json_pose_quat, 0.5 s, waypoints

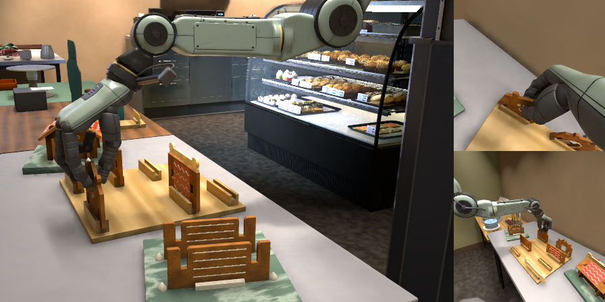R 725 -97 99, 0 0 -100, 100 -3 0, 6, tips 19 43 148, 30 68 150, 8 68 150, -14 49 80. Camera 898 668 371, -47 -83 -29, -87 49 1
{"arm": {"position": [0.725, -0.097, 0.099], "rotation": [0.001, 0.716, 0.698, -0.001], "gripper": 0.006, "thumb": [0.019, 0.043, 0.148], "index": [0.030, 0.068, 0.150], "middle": [0.008, 0.068, 0.150], "ring": [-0.014, 0.049, 0.080]}}

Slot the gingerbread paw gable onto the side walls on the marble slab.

{"arm": {"rotation": [-0.003, 0.716, 0.698, -0.003], "gripper": 0.000, "thumb": [0.020, 0.051, 0.146], "index": [0.030, 0.062, 0.149], "middle": [0.008, 0.062, 0.148], "ring": [-0.014, 0.049, 0.076]}}
